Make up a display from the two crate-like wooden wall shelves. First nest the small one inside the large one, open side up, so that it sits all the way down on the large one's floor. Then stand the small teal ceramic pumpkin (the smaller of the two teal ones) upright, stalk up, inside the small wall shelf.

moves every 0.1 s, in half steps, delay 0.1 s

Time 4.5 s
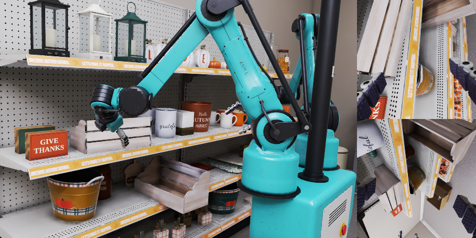C508 R569560640420560504546565440116e624455565 L444560539496557582572558462094e523460474

R541506542569438488500 L470452531487532587500
R541506542567438488500 L468454531482532586489
R539506543567436490500 L466454531478532586500
R539508543565436490500 L466454531474532585488
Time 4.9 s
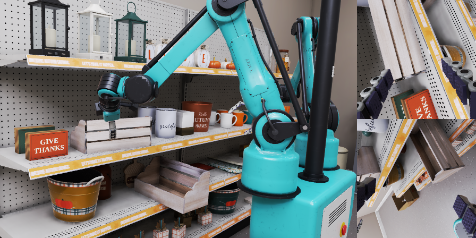C508 R576562647424565501565576491116e625457569 L438552544482558580526581447073e530457475

R540508540565436490500 L465456534470532583500
R540508540563434491500 L463458536468532582487
R540506540563434491500 L461462538463532580500
R539506543561432491500 L458466541461532577489
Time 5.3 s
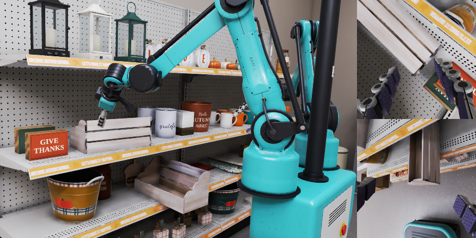C508 R583564655428569498562565544116e627459574 L432545550468559575475571434051e536455476

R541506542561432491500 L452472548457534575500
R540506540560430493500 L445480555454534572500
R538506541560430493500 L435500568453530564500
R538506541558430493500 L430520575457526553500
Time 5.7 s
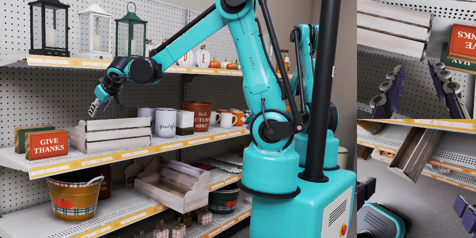C508 R590565662433574496537539584116e628462579 L424540558456559567437533430040e537455479

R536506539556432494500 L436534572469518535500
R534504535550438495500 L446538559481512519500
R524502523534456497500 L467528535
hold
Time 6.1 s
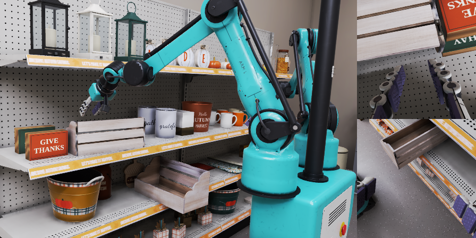C508 R596567669438578494500507600116e629465584 L413545571450561561424502435040e528460487

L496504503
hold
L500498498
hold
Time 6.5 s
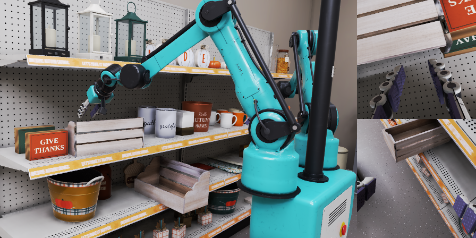C508 R598567671439579494490500599116e630466585 L411547573450562561423500436040e525462489

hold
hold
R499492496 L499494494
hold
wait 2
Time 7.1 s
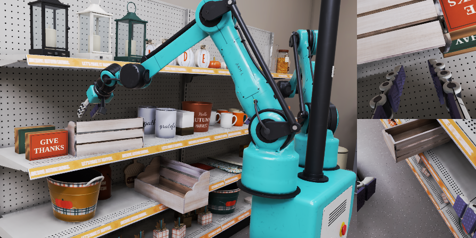C508 R597567671439579494490500599116e630466585 L411547573450562561423500436040e525462489

hold
L483496484498500500500
L465498471496500499500
L448504461493498495500
L442512462493500493500
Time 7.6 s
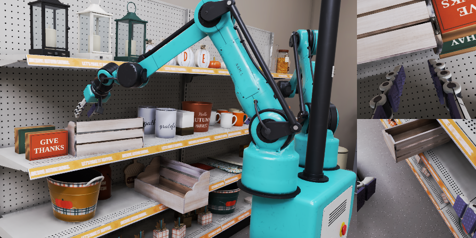C508 R597567671439579494490500599116e630466585 L407547570450563559423500436040e524462489

L448524477491500491500
L461534494491500493500
L473538508493500495500
L482534513
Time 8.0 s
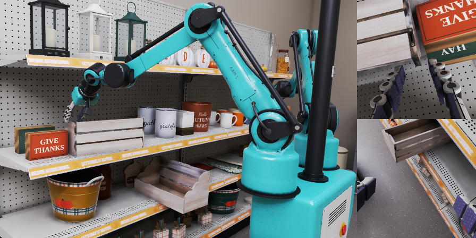C508 R597567671439579494490500599116e630466585 L399552567453568556423500436040e517467490

L486528512498498498500
L489522510
L493512507
hold
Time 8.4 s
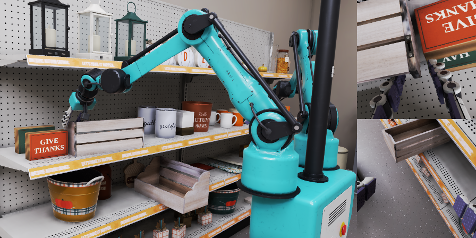C508 R597567671439579494490500599116e630466585 L396557570453569555424500435040e513471492

hold
hold
L500498498500500500460
hold
hold
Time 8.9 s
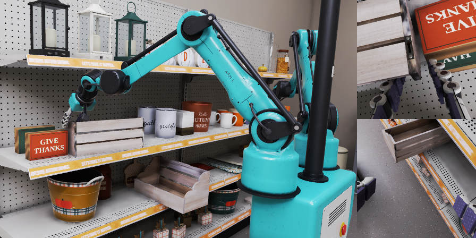C508 R597567671439579494490500599116e630466585 L396557570453569555424500435040e512472493

hold
L502496498
hold
L502492498
L504484497
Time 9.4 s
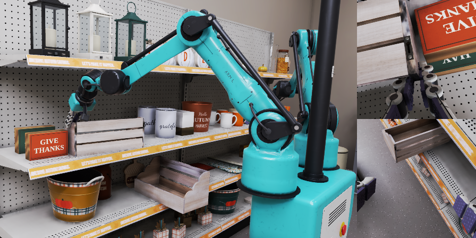C508 R597567671439579494490500599116e630466585 L396558570453569555424500435009e512472493

L504474497
L506470497
L504474497
L504482499
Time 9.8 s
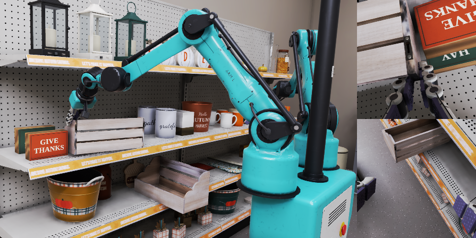C508 R597567671439579494490500599116e630466585 L396555570453570554424498435009e514470492

L502488498506500497500
hold
hold
L502494498505500495500
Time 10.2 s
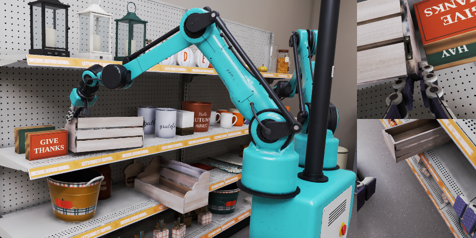C508 R597567671439579494490500599116e630466585 L397553570453570554424498435009e515470492

hold
hold
L523490503504488497500
L546486507504474497500
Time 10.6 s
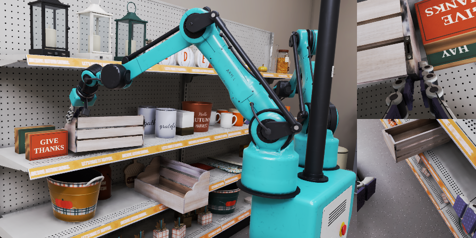C508 R597567671439579494490500599116e630466585 L397553570453570555424500435009e514470492

L569480514504464497500
L577480517504458497500
L579484516504458497500
L579490516504456497500
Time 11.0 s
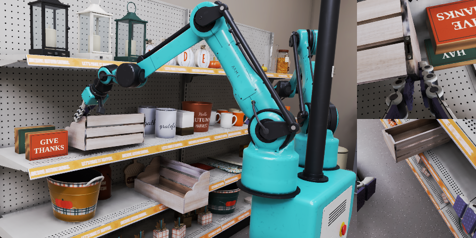C508 R597567671439579494490500599116e630466585 L406551572444569545437500422009e523464493

L579492516504456497500
L580494518504456497500
L580494518504456497500
L579496516506456497500
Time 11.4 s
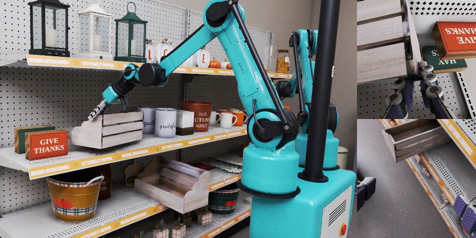C508 R597567671439579494490500599116e630466585 L419550575434569528461499408009e532461496

L579494515506456497500
L579494515506456497500
L581494516504456499500
L581496516504456499500
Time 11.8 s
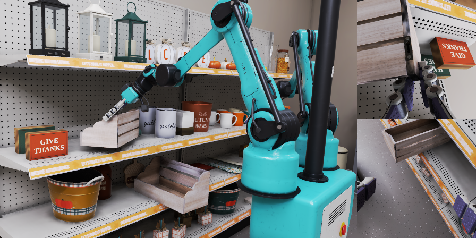C508 R597567671439579494490500599116e630466585 L433550578429570509487499401009e538460500

L581496516504456499500
L579498516504456499500
L579498516504456499500
L579498516504456499500
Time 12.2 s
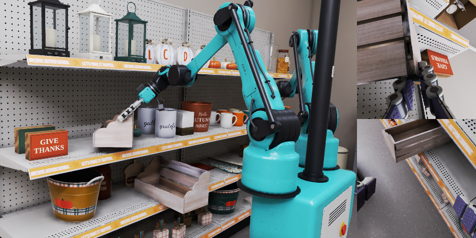C508 R597567671439579494490500599116e630466585 L446550581429570490514499401009e541462506

L581500516504456499500
L579504516504458499500
L573506513504460499500
L565508513504464499500
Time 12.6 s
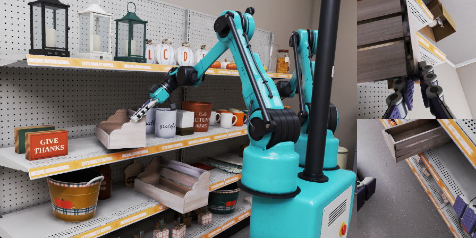C508 R597567671439579494490500599116e630466584 L460551584434570471539499408009e543466514

L554510510504470501500
L546512509504476501500
L535514507504482501500
L527516504504486501500
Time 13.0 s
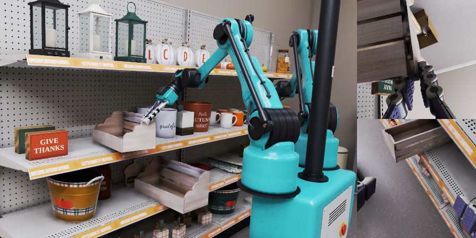C508 R597567671439579494490500599116e630466584 L470553587441570459556499417009e544471521

L514518500
L508518497
L502512498500498502500
hold
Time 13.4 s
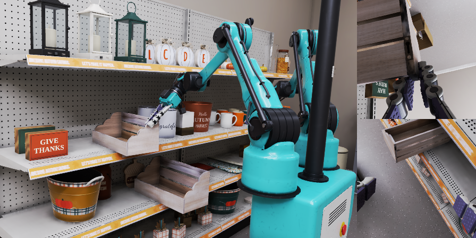C508 R597567671439579494490500599116e630466584 L473557587443570457561501421009e544473523

hold
hold
hold
L499500496500500500522
hold
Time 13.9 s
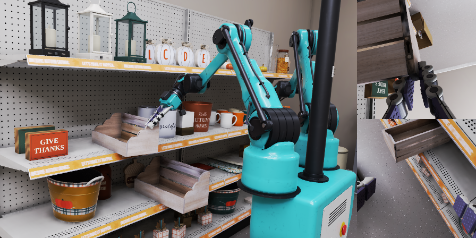C508 R597567671439579494490500599116e630466585 L473557587443569456561501421009e544473524

hold
hold
hold
hold
L500498498505500493500
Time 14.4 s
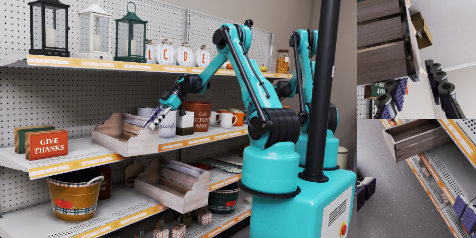C508 R597567671439579494490500599116e630466585 L473558587443569456561501421031e544474524

L497500496513500482500
L495502497522500472500
L495502495527500466500
L495506495529500463500
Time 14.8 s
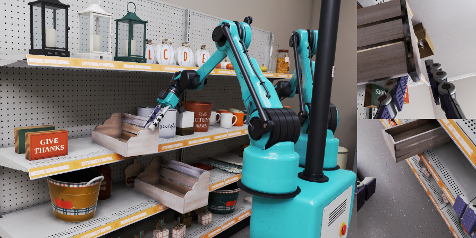C508 R597567671439579494490500599116e630466585 L473559587451578462562500421031e543472522

L495508493529500463500
L493510491529500463500
L490512489529500463500
L490514489529500463500
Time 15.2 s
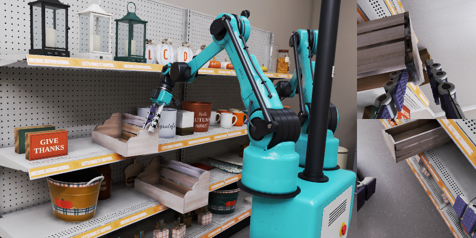C508 R597567671439579494490500599116e630466585 L472561586469592476562500421031e540468515

L490516489529500463500
L490518489529500463500
L488518490531500465500
L488518490531500465500
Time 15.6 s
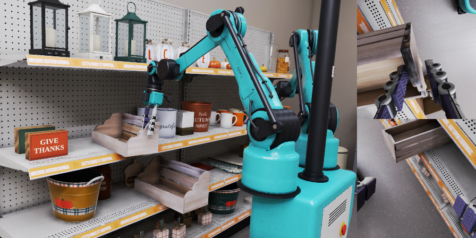C508 R597567671439579494490500599116e630466585 L470564585491599492562499421031e536466510

L488518488529500463500
L490520489529500463500
L490522489529500463500
L491524491529500463500
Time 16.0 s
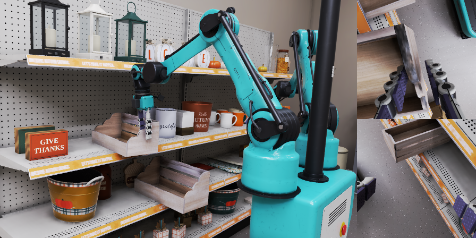C508 R597567671439579494490500599116e630466585 L468568584512599509562500421031e529467506

L491526491529500465500
L493526493526500468500
L497526494520500473500
L499520496513500482500
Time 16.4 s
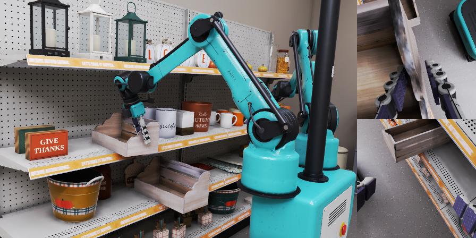C508 R597567671439579494490500599116e630466585 L467572583529593523562500421031e521471505

L502510498508500489500
hold
hold
L500498498
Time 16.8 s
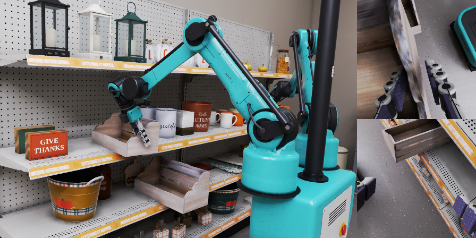C508 R597567671439579494490500599116e630466585 L467575583537588529562500421031e517474505

L500498498500500502469
hold
hold
L500498498500500500500
hold
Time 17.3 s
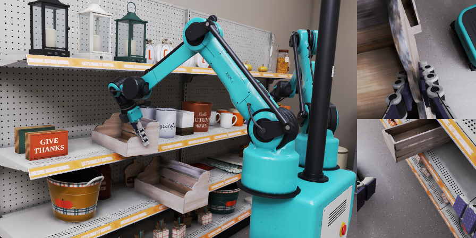C508 R597567671439579494490500599116e630466585 L467575583537588529562500421010e518474505

hold
L500496498
L500486498
L500474498
L502464498
L502462498
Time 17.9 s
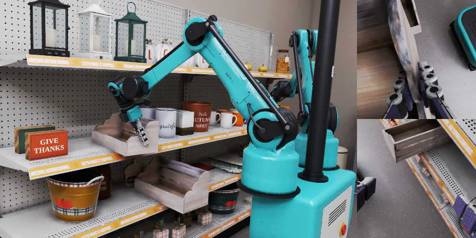C508 R597567671439579494490500599116e630466585 L467574583537588529562500421009e518474505

L502472498
L499480496
hold
hold
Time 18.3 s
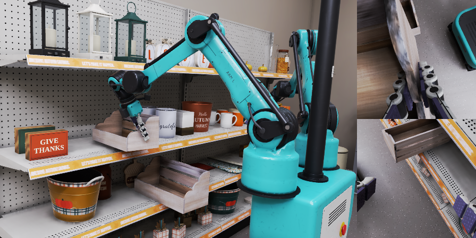C508 R597567671439579494490500599116e630466585 L467570583537589527562498421009e519472504

L500494498505500503500
L500494498507500503500
hold
hold
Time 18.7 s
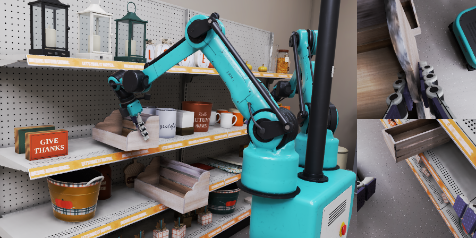C508 R597567671439579494490500599116e630466585 L467569583537588528562499421009e519472504

L500496498
hold
hold
L500496500
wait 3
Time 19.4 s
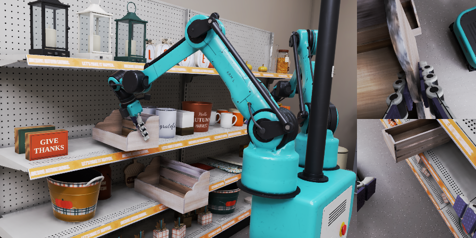C508 R597567671439579494490500599116e630466585 L467569583537588529562500421009e519472504

L526492474505510503500
L555490449505522505500
L584486425507532505500
R501494496 L596486415507538505500
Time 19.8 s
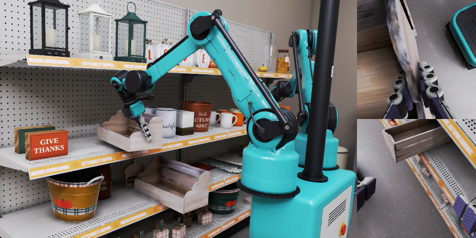C508 R597567671439579494490500599116e630466585 L472569578538588527556501417009e521470502

L602490410507542505500
L604494408505544503500
L604498408505546503500
L604506408507546503500
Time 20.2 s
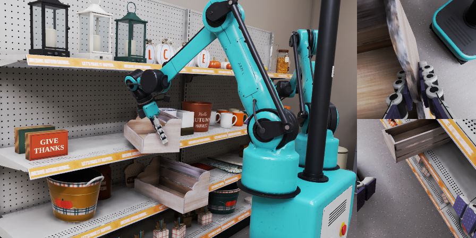C508 R597567671439579494490500599116e630466585 L490568563542589519533504406009e531461495

L600520412509546503500
L597538417507542503500
L583564431504532501500
L567590446500518502500
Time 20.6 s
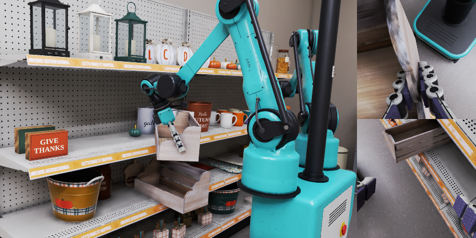C508 R597567671439579494490500599116e630466585 L507573549544589510507507401009e540456489

L544612467498502498500
L526622486496492499500
L507626507495482497500
L496626525498476498500
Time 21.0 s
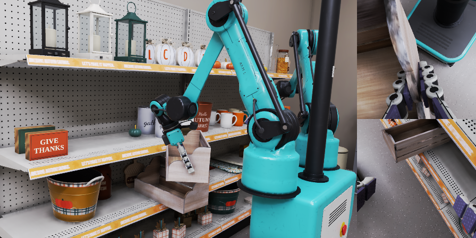C508 R597567671439579494490500599116e630466585 L515593544544589506505504400009e533461496

L482620543498472498500
L472612557500468498500
L461594577502466498500
L451576592504466499500
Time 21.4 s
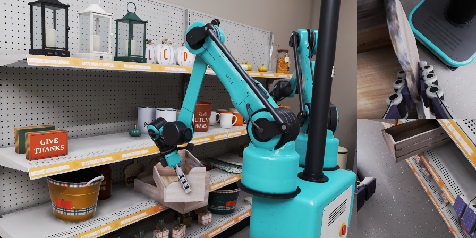C508 R597567671439579494490500599116e630466585 L512614552545589510523499403009e519476511

L447552607506468501500
L445532617509468503500
L448516623510470502500
L450508627510470502500
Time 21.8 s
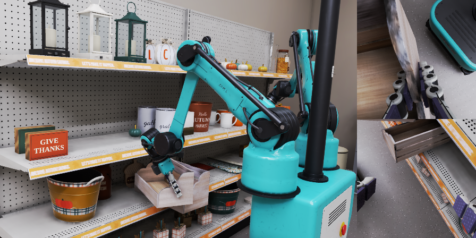C508 R597567671439579494490500599116e630466584 L503624570542589518541499409009e513489519

L459504630511472504500
L466500626511474504500
L483498614509478505500
L494496594509482505500
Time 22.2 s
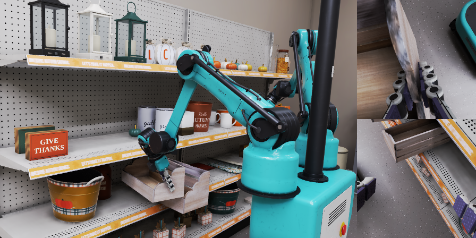C508 R597567671439579494490500599116e630466584 L496626592538589527556502417009e514496525

L501496561
L500494530
hold
hold
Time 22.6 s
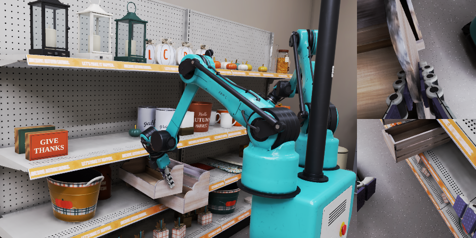C508 R597567671439579494490500599116e630466584 L496626602535589531561503421009e516499529

hold
hold
hold
L500492498
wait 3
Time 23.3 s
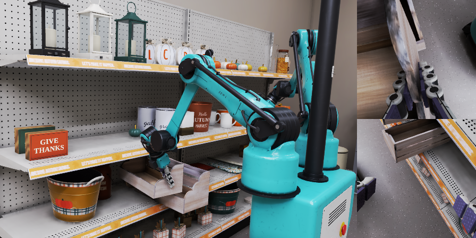C508 R597567671439579494490500599116e630466584 L496626602535588531561504421009e516499529

L515498518504494501500
L532500540504490501500
L549504557504488501500
L556506564504490501500
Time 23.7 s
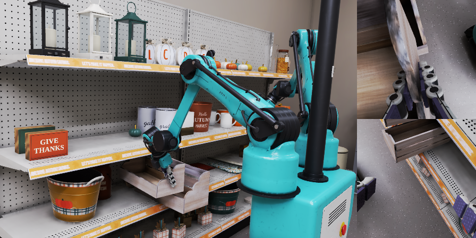C508 R597567671439579494490500599116e630466584 L499626606534588532564503423009e517499530

L558506562504492501500
L558506562504494501500
L557506556504496501500
L552506553504496501500
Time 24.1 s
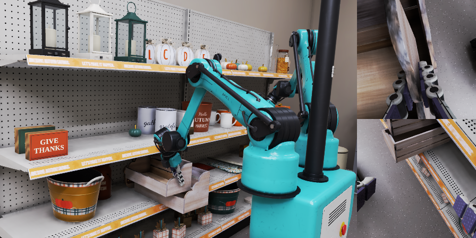C508 R597567671439579494490500599116e630466584 L509628618533588534568503427009e523502536

L547504546
L543502542
L538502535
L533500529
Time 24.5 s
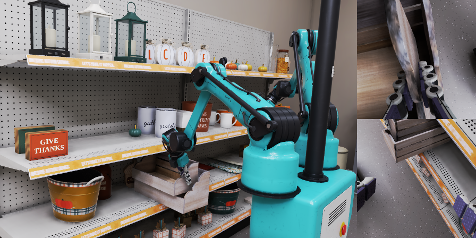C508 R597567671439579494490500599116e630466584 L517630626533588534569503427009e528505540

L528498526
L524498523
L519498521
L517498518
